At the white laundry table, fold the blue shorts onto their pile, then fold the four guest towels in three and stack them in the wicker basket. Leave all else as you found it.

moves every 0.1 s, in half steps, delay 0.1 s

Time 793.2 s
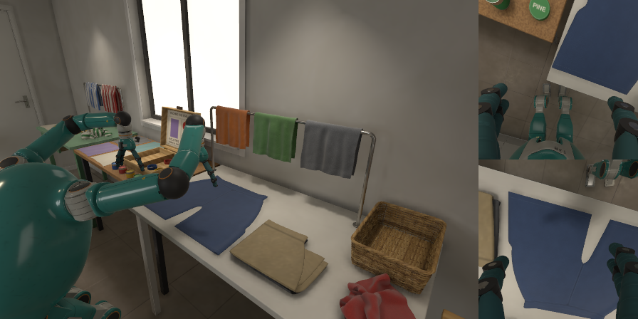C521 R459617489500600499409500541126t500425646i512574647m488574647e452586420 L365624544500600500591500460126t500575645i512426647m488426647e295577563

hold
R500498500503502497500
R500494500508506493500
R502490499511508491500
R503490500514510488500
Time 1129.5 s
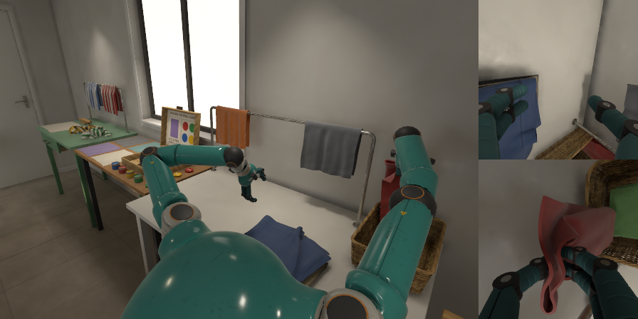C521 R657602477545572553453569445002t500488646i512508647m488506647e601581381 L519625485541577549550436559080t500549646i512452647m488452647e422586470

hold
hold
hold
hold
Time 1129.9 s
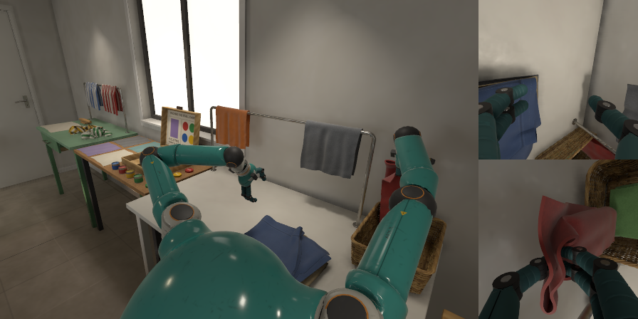C521 R657602477545572553453569445002t500488646i512508647m488506647e601581381 L519625485541577549550436559080t500549646i512452647m488452647e422586470

hold
hold
hold
hold
R511508504500500497500
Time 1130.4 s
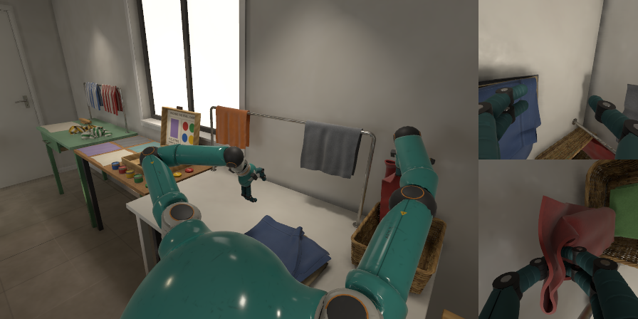C521 R657602477545572553453569445002t500488646i512508647m488506647e601581381 L519625485541577549550436559080t500549646i512452647m488452647e422586470

R521518506502502496500
R521526500503500497500
R519528494503500497500
R516530488
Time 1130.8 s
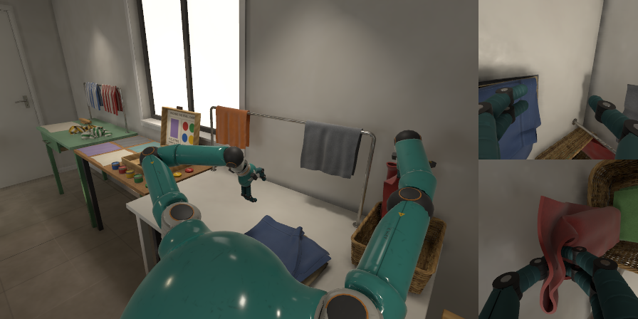C521 R660605478546570554454571446002t500488646i512508647m488506647e602584381 L519625485541577549550436559080t500549646i512452647m488452647e422586470

R512532487498500501500
R505532485497500503500e522504476
R497530481497500503500e525496471
R492528475497500503500
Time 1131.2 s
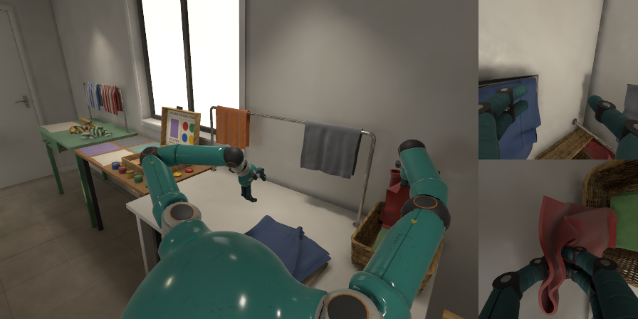C521 R663612475546571553454571446002t500488646i512508647m488506647e608586376 L519625485541577549550436559080t500549646i512452647m488452647e422586470

R485528471495500504500
R483528467495500504500
R480530464495498504500
R480530467
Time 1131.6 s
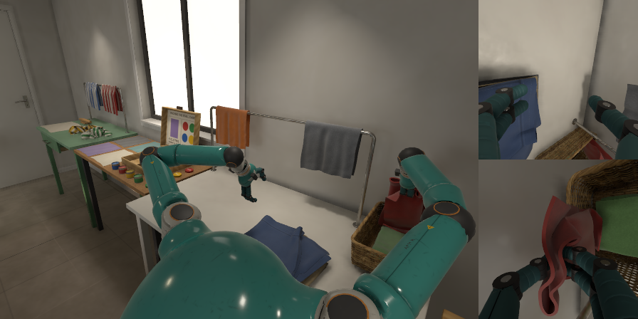C521 R660618469545573551452568444002t500488646i512508647m488506647e614585367 L519625485541577549550436559080t500549646i512452647m488452647e422586470

R482532470497500503500
R482532473495500504500
R482532473495500504500
R481532472495500504500
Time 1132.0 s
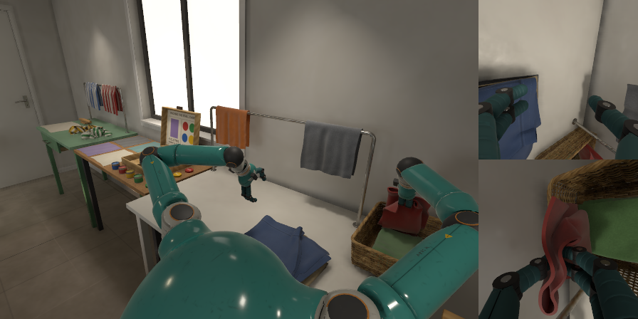C521 R656626462543576550451566442001t500488646i512508647m488506647e619585359 L519625485541577549550436559080t500549646i512452647m488452647e422586470

R481534472495500504500
R482534473495500504500
R481534472495500504500
R479532473495498504500e507498478
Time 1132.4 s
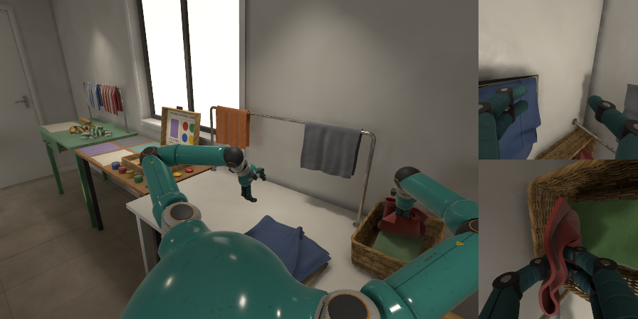C521 R652633455541578547449562441001t500488646i512508647m488506647e621587353 L519625485541577549550436559080t500549646i512452647m488452647e422586470

R481532474494500505500
R481532474494500505500
R481534474494500505500
R481534474494500505500
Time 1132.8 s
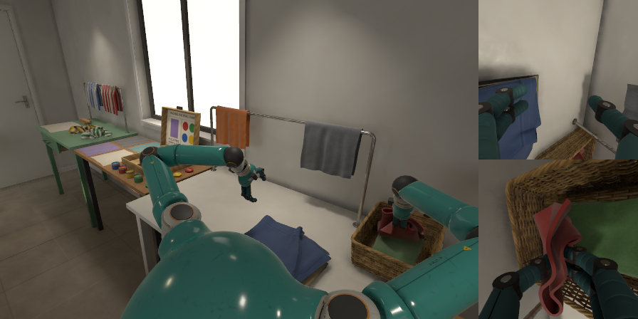C521 R647640450538581544448559438001t500488646i512508647m488506647e623587349 L519625485541577549550436559080t500549646i512452647m488452647e422586470

R482532476494500505500
R482532476494500505500
R480532477492498507500
R480530477492500507500
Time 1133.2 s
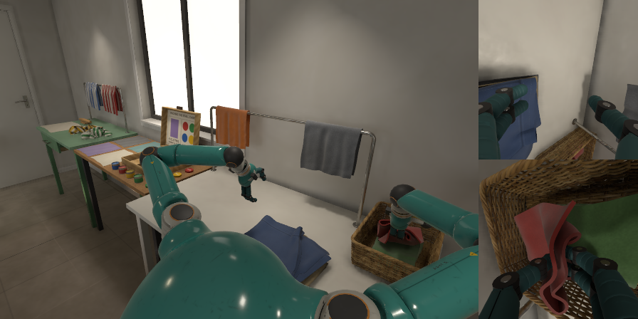C521 R643648444535584541445554436001t500489646i512508647m488506647e624589346 L519625485541577549550436559080t500549646i512452647m488452647e422586470

R482528479494500505500
R482526479494500505500
R482526479492500507500
R483526480492500507500
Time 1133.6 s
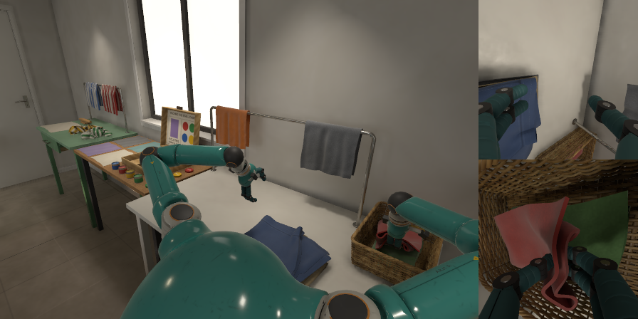C521 R639654439532588537443548433001t500489646i512508647m488506647e625590344 L519625485541577549550436559080t500549646i512452647m488452647e422586470

R484524482492500507500
R484522482494500505500e500498497
R486520483495500504500t500533479
R491510489497500503500
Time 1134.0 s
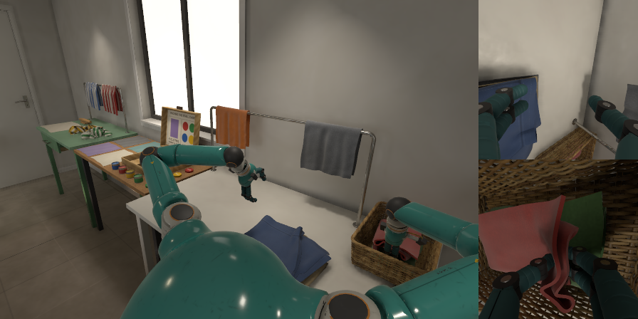C521 R635660434528591532441542431001t500489645i512508647m488507647e626591343 L519625485541577549550436559080t500549646i512452647m488452647e422586470

hold
R500500500
hold
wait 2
R504498505t500530482i500476486m500477486
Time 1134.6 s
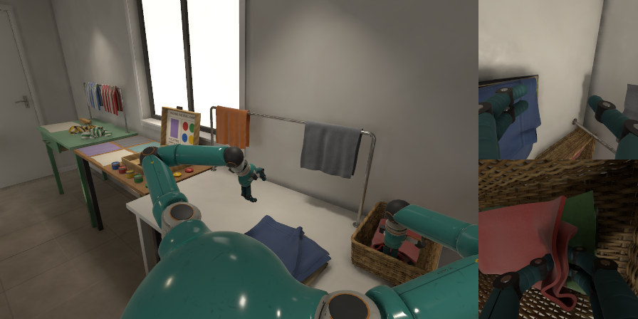C521 R634661433527591531441541431001t500489645i512508647m488507647e626591342 L519625485541577549550436559080t500549646i512452647m488452647e422586470

R508496509t500517491i500487493m500488493
R508496509t500498498i500504498m500506498
R505498506t500498500i500503499m500505499
R504498505t500489500i500512499m500513499
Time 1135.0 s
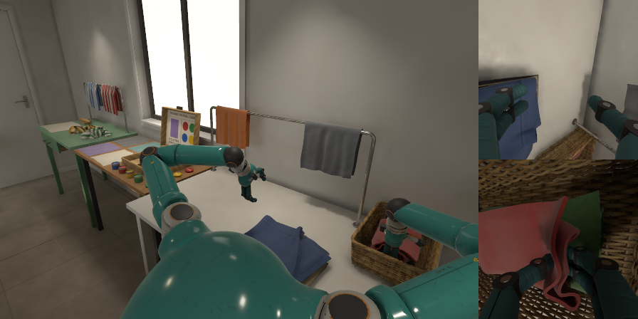C521 R635660435527591531441541431004t500488645i512510647m488509647e626591343 L519625485541577549550436559080t500549646i512452647m488452647e422586470

R504496505t500493501i500507500m500508500
R505496506t500486500i500514499m500514499
R504498507t500495500i500504500m500504500
R502498506t500493500i500507500m500507500
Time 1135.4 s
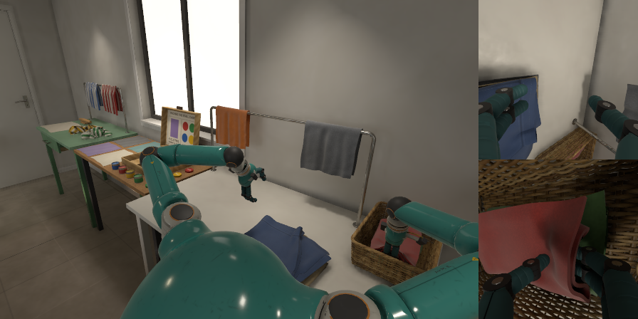C521 R636660436527591531441541431024t500479646i512520646m488520646e625591344 L519625485541577549550436559080t500549646i512452647m488452647e422586470

R504496505i500504501
R505496503t500494500i500506500m500506500
R504498505t500496500
R504498505t500494500i500506500m500506500
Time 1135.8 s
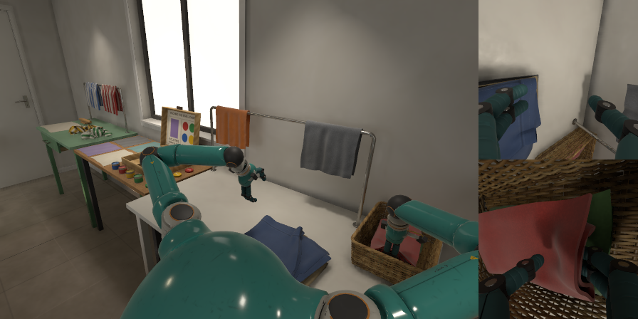C521 R637659437527591531441541431037t500472646i512527647m488527646e625591345 L519625485541577549550436559080t500549646i512452647m488452647e422586470

R504496505i500505500
R503498503
hold
hold
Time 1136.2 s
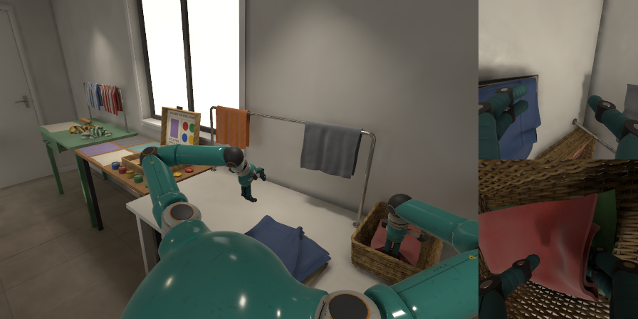C521 R638659438527591531441541431049t500466645i512533646m488532646e625591346 L519625485541577549550436559080t500549646i512452647m488452647e422586470

hold
R499500498497500503500
R496502495495500504500
R495502494494500505500
R495502494494498505500
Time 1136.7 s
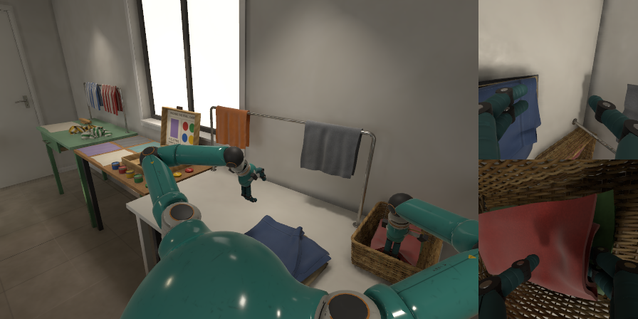C521 R637659437525592529440539430049t500466645i512533646m488532646e625591346 L519625485541577549550436559080t500549646i512452647m488452647e422586470

R495500494494498505500
R495500494494500505500
R495500494494500505500
R495500494492500507500
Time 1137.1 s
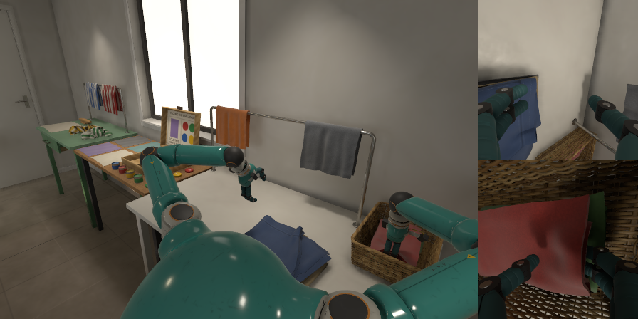C521 R636659436521594525439533428049t500466645i512533646m488532646e625591347 L519625485541577549550436559080t500549646i512452647m488452647e422586470

R496500493492500507500
R496500493492500507500
R493500492492500507500
R495500494492500507500
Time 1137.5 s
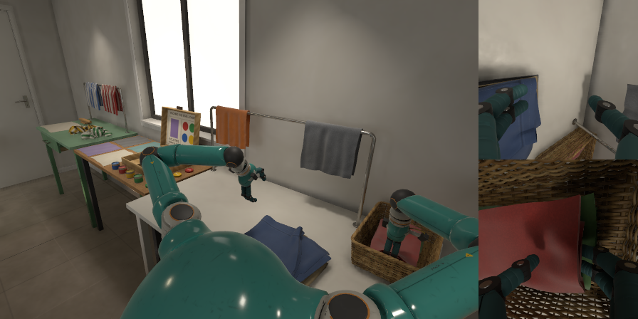C521 R635659434517597520438526426049t500466645i512533646m488532646e624592348 L519625485541577549550436559080t500549646i512452647m488452647e422586470

R495500494492500507500
R493500492492500507500
R493498492494500505500
R495494494494500505500
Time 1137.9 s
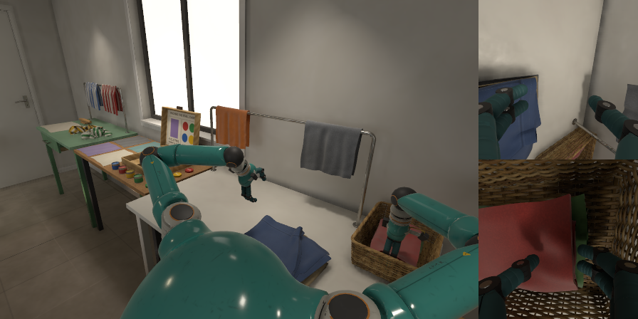C521 R633659432512598514437519425049t500466645i512533646m488532646e624592350 L519625485541577549550436559080t500549646i512452647m488452647e422586470

R495484494494500505500
R495476494494500505500e494484505
R495472494495500504500
R496470495497500503500
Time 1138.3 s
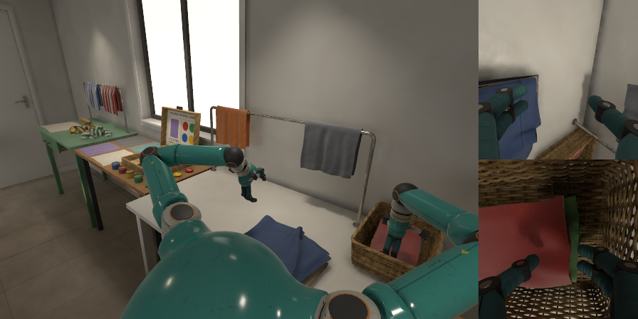C521 R632656431508599510436513424049t500466645i512533646m488532646e623590351 L519625485541577549550436559080t500549646i512452647m488452647e422587470

R497470497497500503500
R497472497
R499474498
R499476498
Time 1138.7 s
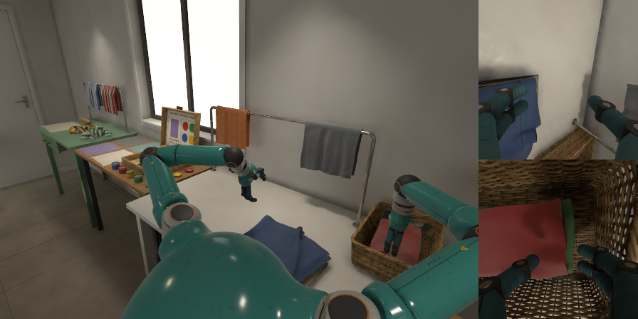C521 R631649430506600508436510424049t500466645i512533646m488532646e622588351 L519625485541577549550436559080t500549646i512452647m488452647e422587470

R499476498
R499474498
R500476500498500501500
R500478500
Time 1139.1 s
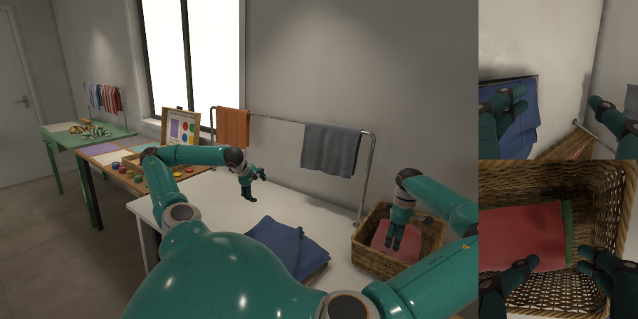C521 R631644430506599508436510424049t500466645i512533646m488532646e622586350 L519625485541577549550436559080t500549646i512452647m488452647e422587470

R500478500
R500478500
R500486500
hold
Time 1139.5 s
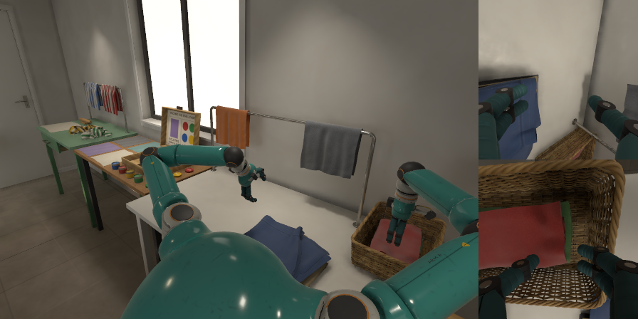C521 R631639430506600507436509424049t500466645i512533646m488532646e621584351 L519625485541577549550436559080t500549646i512452647m488452647e422587470

hold
R496490501503502497500t500499500i500501500m500501500e498486494 L504498502503500497500
R490478501508502493500t500498500i500502500m500503500 L508496503506500495500t500501500i500499500m500499500
R486468502512500490500 L510494505508500493500
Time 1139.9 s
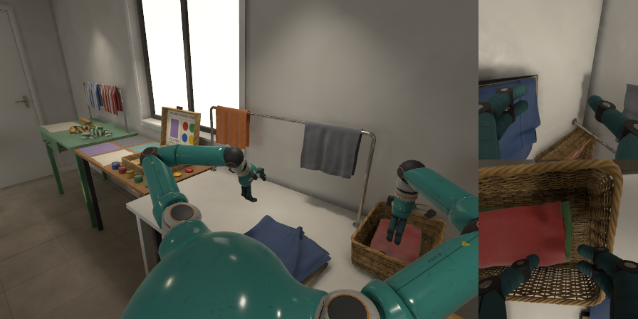C521 R631638430506599508436510424049t500466645i512533646m488532646e621583350 L520624485542576550549435558080t500549646i512452647m488452647e422587470

R487468503512500490500t500497500i500503500m500503500 L511494506508500493500
R484466506514500488500 L514492507509500492500t500501500i500499500m500499500
R481464508514500488500t500497500i500503500m500503500 L515494508511500491500t500501500i500498500
R479466510515500487500 L515494508511500491500m500499500
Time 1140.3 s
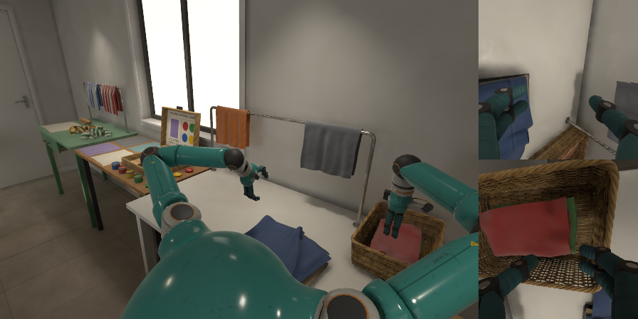C521 R628630431515597517437523426054t500464645i512535646m488535646e621579346 L522623486546571554546429554081t500550646i512452647m488452647e423587470

R478468511517500486500t500497500i500503500m500504500 L516492510511500491500t500501500m500498500
R478472514517500486500t500497500 L518492511512500490500t500501500
R476476518518500484500t500496500i500504500m500504500 L519492510513500491500t500502500i500499500
R471480522521500482500 L520494511513500491500
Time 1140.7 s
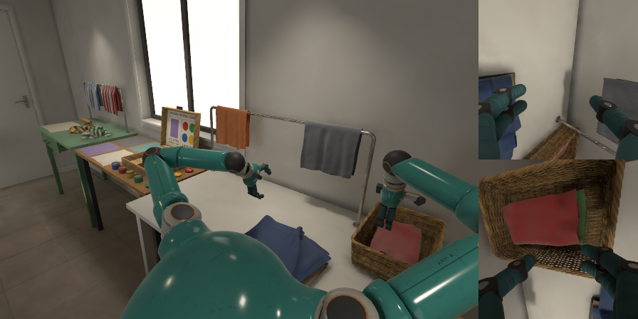C521 R623623434525592529440538430060t500461645i512538646m488539646e620576343 L526621489551562560540422548083t500551646i512450647m488450647e424587471

R468482525523500480500t500496500i500504500m500503500e492482499 L522494513514500488500t500502500i500498500m500499500
R464484531524500482500 L523492514514500488500
R460484537524500482500t500496500i500504500m500504500 L524494516514500488500m500498500
R459486541524500479500 L526494518514500488500t500501500
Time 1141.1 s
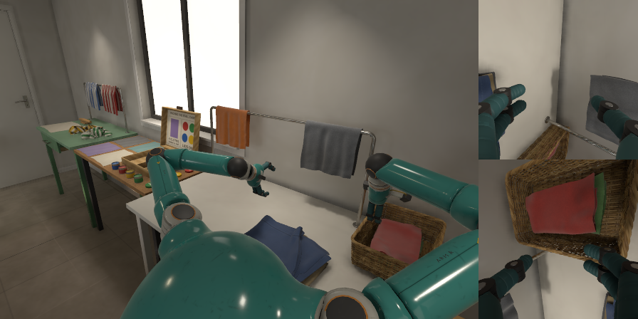C521 R617619440538582544447558438068t500457645i512542646m488542646e619573343 L531619491555552565533414539086t500552646i512449647m488449647e427589473

R457486545524500479500t500497500i500504500m500504500 L526494518515500487500t500502500i500498500m500498500
R455488546524500479500t500497500 L526496518515500487500
R457490545526500478500t500496500i500504500m500504500 L527496519515500487500m500498500
R460492545526500478500 L528498518515500487500
